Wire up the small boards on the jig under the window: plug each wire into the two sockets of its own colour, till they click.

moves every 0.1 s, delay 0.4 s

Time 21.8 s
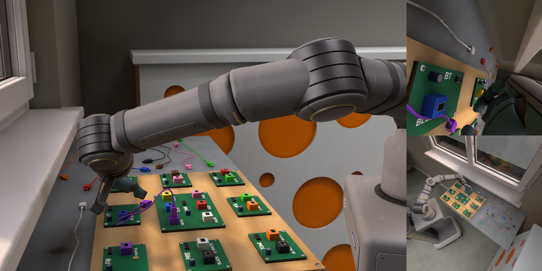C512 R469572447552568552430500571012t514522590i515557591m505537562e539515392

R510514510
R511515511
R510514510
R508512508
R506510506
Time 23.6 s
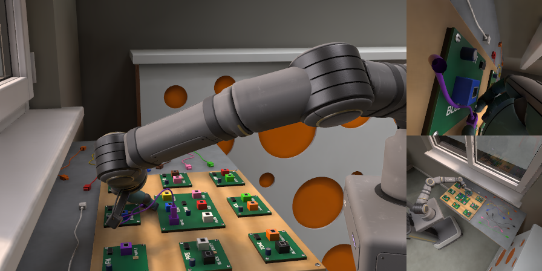C512 R474579452552568552429500571011t514523590i514556591m505537562e540516391

Rt501502500i500501500
Rt501502500i500501500
Rt501502500
Rt501503500
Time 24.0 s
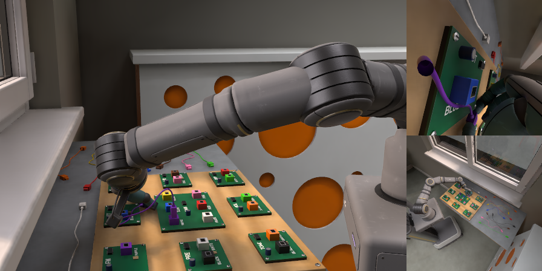C512 R474579452552568552430500571006t514526591i515553592m505537562e540516391

hold
Rt501503500
Rt501501499i500497499
Rt501504497i501494497m500500498
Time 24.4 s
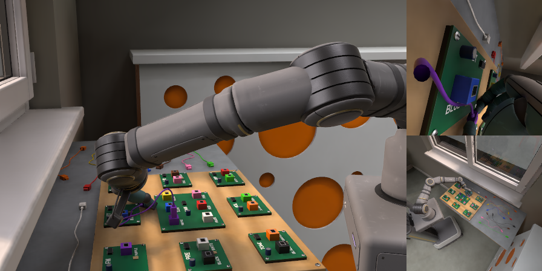C512 R474579452552568552430500571005t514528590i515554591m505537562e540516390

Rt502507496i502491496m500500497
hold
Rm500500497
Ri501492497
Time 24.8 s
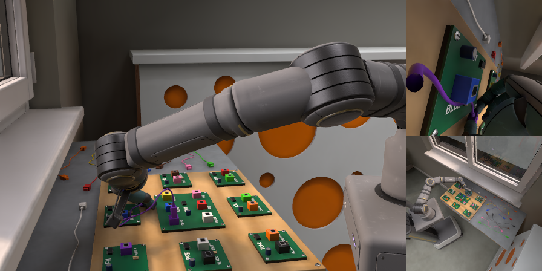C512 R474579452552568552430500571003t514529590i515553591m505537562e540516390

Rm500500497
hold
R500501500
R500498500t501507497m500500498
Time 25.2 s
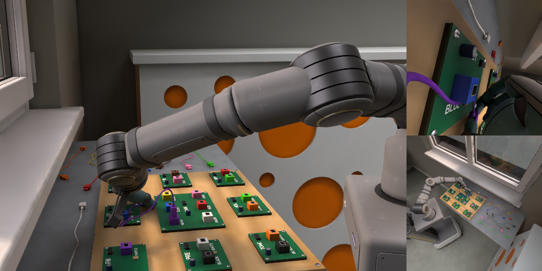C512 R474579452552568552430500571002t514530589i515552591m505537558e540516391

R500493500
R500486500
R500479500t501506498m500501498
R500478501t501503499i501495498
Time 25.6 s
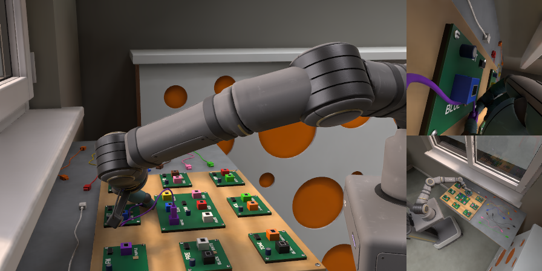C512 R474579452552568552430500571002t514530589i515552591m505537556e540516390

R500480501t500502499i501496498
R500486501
hold
Rt500503499
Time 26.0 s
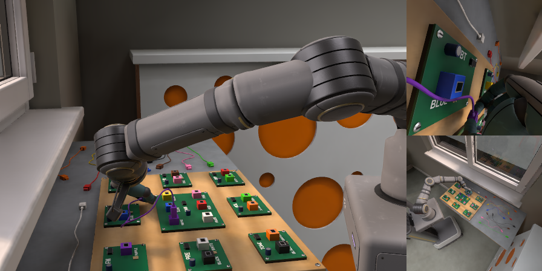C512 R474575452552568551430500571002t515530590i515552591m505537554e540514390

hold
hold
R500492501
R500483501499501501500
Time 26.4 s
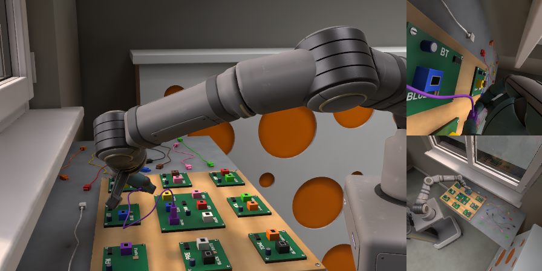C512 R474571452552568551430500571002t515530590i515551591m505538553e541511390

R501470502497502505500
R501461502495504510500
R502456502492506515500
R502456502490507519500e517467499
R502458502489508521500
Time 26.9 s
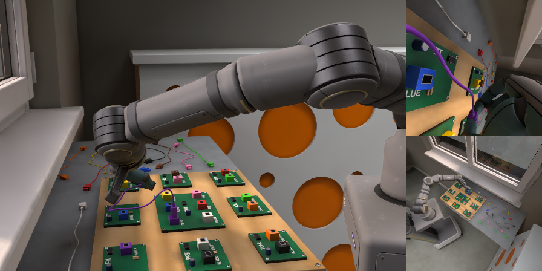C512 R474568452552569551430500571002t515530590i515551591m505538553e541510390

R502461499489508521500
R502466492489508521500
R502472483489509521500
R502481475489509522500
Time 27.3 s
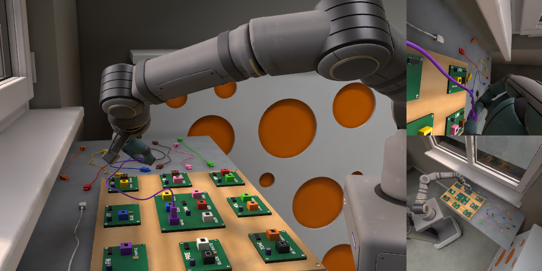C512 R474556452543579543434496575002t515530590i515551591m505538553e545502391

R501489469489509522500
R501495466489508522500
R501498465489508522500
R501499465489508522500
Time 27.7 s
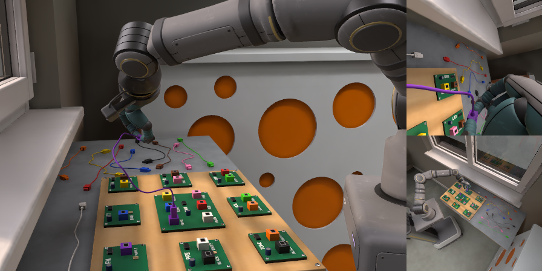C512 R474547449527592530442491581002t515530590i515551591m505538553e551493390

R501499465489508522500
R501500464488508521500
R501500464488508521500
R501501465488508521500
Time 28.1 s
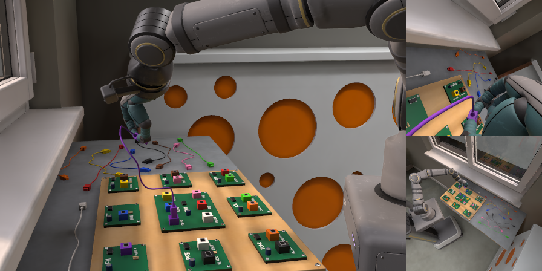C512 R474545438507598517452488587002t515530590i515551591m505538553e559489386

R501503465489508522500
R501506465489508522500
R501509466489508522500
R501514467489508522500
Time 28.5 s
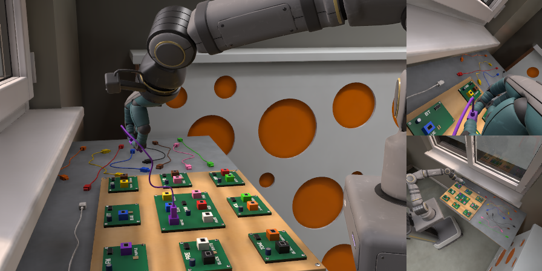C512 R473545426486599506462489592002t515530590i515551591m505538553e566489382

R501518469489508522500
R501524472488508522500
R502529476489508521500
R502537481490507518500
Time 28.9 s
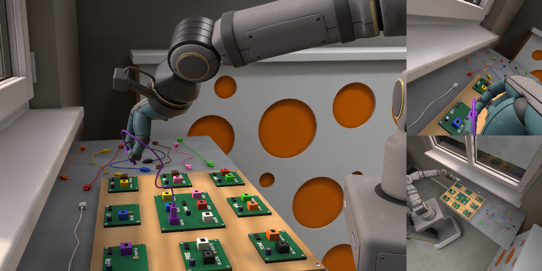C512 R473547415464593497472493596002t515530590i515551591m505538553e574491377

R501543485492506515500
R500543490
R500539494
R500530498
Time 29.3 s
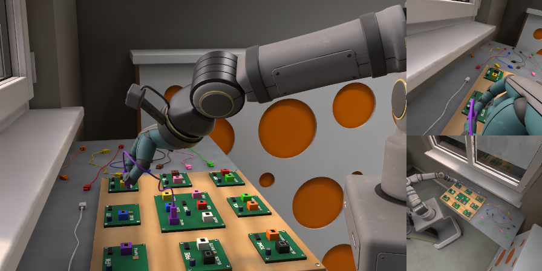C512 R473553406443582490482499598002t515530590i515551591m505538553e581498371

R500523500
hold
hold
R500502501
